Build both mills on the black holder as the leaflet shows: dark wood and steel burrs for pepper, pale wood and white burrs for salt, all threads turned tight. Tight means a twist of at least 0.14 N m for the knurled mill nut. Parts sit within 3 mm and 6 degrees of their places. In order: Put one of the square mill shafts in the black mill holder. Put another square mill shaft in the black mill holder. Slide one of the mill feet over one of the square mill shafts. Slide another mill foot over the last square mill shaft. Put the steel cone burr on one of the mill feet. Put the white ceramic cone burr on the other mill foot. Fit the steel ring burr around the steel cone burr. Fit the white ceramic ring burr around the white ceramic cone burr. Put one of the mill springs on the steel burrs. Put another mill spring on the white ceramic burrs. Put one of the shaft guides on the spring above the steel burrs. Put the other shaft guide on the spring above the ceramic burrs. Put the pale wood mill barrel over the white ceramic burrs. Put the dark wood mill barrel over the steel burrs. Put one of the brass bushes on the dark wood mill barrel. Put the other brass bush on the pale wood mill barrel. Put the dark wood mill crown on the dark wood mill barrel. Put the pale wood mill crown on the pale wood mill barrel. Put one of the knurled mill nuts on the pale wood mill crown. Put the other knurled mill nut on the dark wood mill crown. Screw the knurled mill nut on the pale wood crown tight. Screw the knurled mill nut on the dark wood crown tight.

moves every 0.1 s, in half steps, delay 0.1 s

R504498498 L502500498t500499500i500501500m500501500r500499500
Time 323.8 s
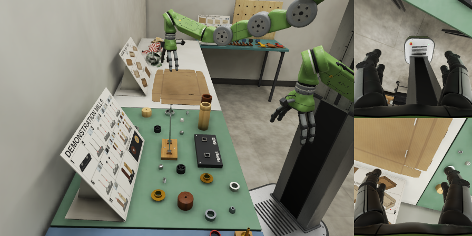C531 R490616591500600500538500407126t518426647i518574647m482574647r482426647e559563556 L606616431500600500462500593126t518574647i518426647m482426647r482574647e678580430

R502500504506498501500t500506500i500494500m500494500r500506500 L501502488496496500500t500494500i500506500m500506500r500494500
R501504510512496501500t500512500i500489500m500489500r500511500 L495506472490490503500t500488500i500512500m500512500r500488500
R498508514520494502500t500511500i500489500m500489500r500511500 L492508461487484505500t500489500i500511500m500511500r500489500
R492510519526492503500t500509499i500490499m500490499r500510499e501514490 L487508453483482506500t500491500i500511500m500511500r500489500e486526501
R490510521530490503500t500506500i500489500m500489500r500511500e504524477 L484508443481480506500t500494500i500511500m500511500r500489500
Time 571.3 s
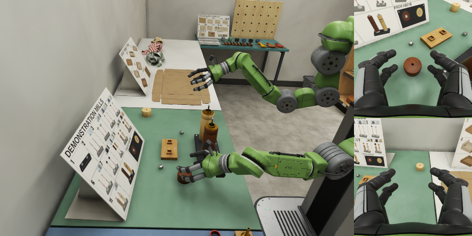C531 R522615528411544490489500599071t518456646i518543646m482543647r482457647e640631519 L515650415430553547556500583070t518543647i518457647m482457647r482543647e633628404

L493522507
L491528509
L491526509t500497500i500503500m500503500r500497500
L491524507t500492500i500508500m500508500r500492500
L491522507t500488500i500512500m500512500r500488500
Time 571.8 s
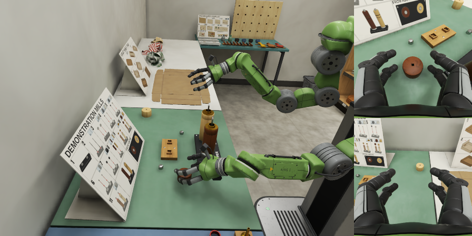C531 R522615528411544490489500599071t518456646i518543646m482543647r482457647e640631519 L513656417430553547556500583069t518543647i518457647m482457647r482542647e632629404

L494514505t500499500i500502500m500502500r500498500
Lt500495499i500508499m500508499r500492499
Lt500489498i500515497m500515497r500484497
Lt500483496i500522494m500522494r500477494
Li500517496m500521495
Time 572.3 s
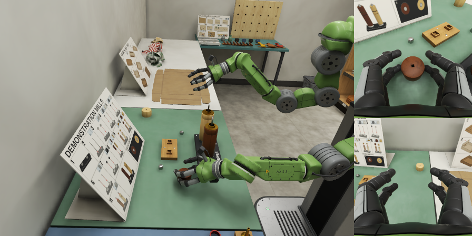C531 R522615528411544490489500599071t518456646i518543646m482543647r482457647e640631519 L511659418430553547556500583043t518530646i518471646m482467646r482532647e631629405

Lt500505502i500492503m500503500r500497500
Lm500504500
L502496502m500505500r500496500
Lm500506500
Lt500501500m500507500r500494499
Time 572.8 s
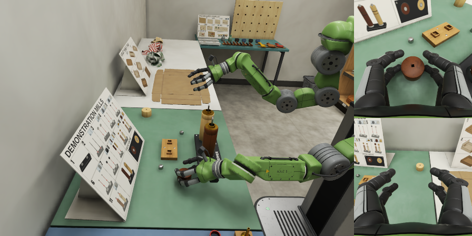C531 R522615528411544490489500599071t518456646i518543646m482543647r482457647e640631519 L511659418430553547556500583039t518528647i518473647m482467647r482533647e631629405

Lr500493499
Lm500508499r500492499
L502490500502498500500
L502472502m500509498r500491499
L507448509500494500500r500490498
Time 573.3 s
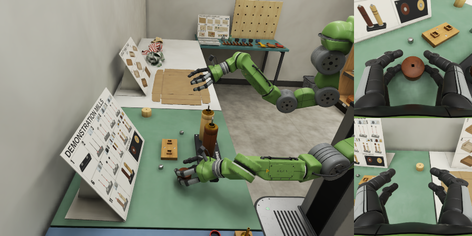C531 R522615528411544490489500599071t518456646i518543646m482543647r482457647e640631519 L511658418430553547555500583042t518529647i518471647m482468648r482533647e631629405

L512424517498486500500m500510498
L517412524500482500500m500510498r500489498
L517402528500480500500m500511498r500488498
L515400531500478500500
L515400531500478500500m500512497r500487497
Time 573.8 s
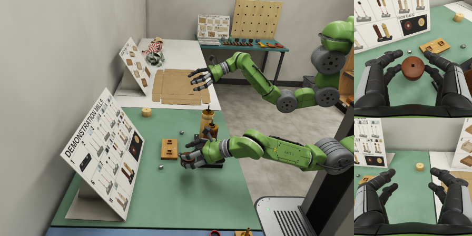C531 R522615528411544490489500599071t518456646i518543646m482543647r482457647e640631519 L514639422424553538545500589042t518529647i518471647m482468647r482533647e635625409

L517402530500478500500
L517400530500478500500m500513497r500486497
L520406536500478500500r500486497
L525412548500476500500m500514497r500485497
L532428559500476500500
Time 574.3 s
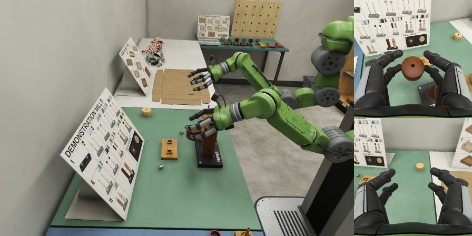C531 R522615528411544490489500599071t518456646i518543646m482543647r482457647e640631519 L518614430418553522526500597042t518529647i518471647m482468647r482532647e637617414

L537446568500476500500m500515496r500484496
L537468562500480500500m500516496
L527484549500486500500r500483496
L517494530500492500500m500516496
Lm500517496r500482496
